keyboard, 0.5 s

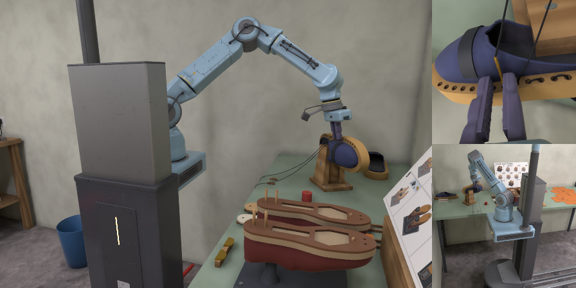R 406 218 964, 17 98 -13, -12 15 98, 12. Base. Camera 1222, -1 24 97, 100 2 0

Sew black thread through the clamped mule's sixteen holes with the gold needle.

> d36 r20 w6 i5 q1 j4
